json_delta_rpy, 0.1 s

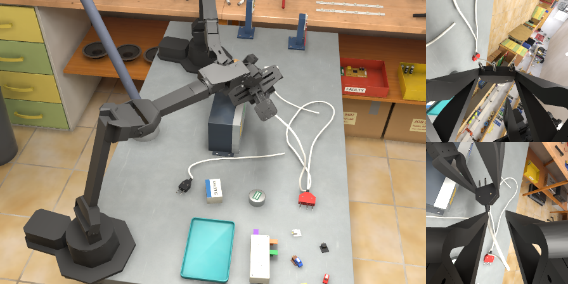R 404 2 253, 22 60 -77, 74 40 53, 25. L 378 57 206, 84 -37 -38, 48 23 85, 48. Camera 597 -1066 1107, -23 68 -69, 95 31 -1

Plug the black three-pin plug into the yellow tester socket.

{"right": {"position": {"x": 0.9, "y": 0.0, "z": -2.1}, "rotation": {"roll": -0.9, "pitch": -0.2, "yaw": -0.8}}, "left": {"grip": 0.66}}
